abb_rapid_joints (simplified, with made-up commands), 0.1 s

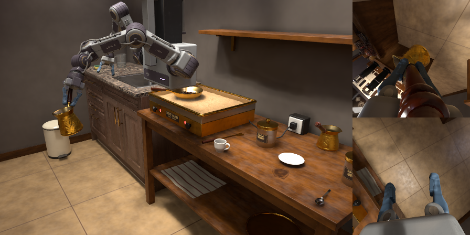R joints 157 3 -83 139 -66 -39 57, 223 -352 341, 38 38 -85, 92 -26 29, 72. L joints 129 -10 32 67 58 -25 66, 550 149 338, 46 36 -81, -89 17 -43, 12. Torso joints 567. Base. Camera 763 1263 658, -51 -79 -35, -84 54 -1
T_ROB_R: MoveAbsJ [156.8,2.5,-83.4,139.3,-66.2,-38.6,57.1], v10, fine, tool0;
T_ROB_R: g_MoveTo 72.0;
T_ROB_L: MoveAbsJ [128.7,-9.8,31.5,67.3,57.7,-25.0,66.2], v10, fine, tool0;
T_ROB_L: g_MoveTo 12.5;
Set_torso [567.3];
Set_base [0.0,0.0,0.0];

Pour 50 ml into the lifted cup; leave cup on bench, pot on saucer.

T_ROB_R: MoveAbsJ [156.9,2.6,-83.5,139.5,-66.2,-38.5,56.9], v300, fine, tool0;
T_ROB_L: MoveAbsJ [128.8,-10.0,31.4,67.3,57.9,-25.0,66.2], v400, fine, tool0;
T_ROB_L: g_MoveTo 0.0;
Set_base [-8.9,-0.8,7.5];
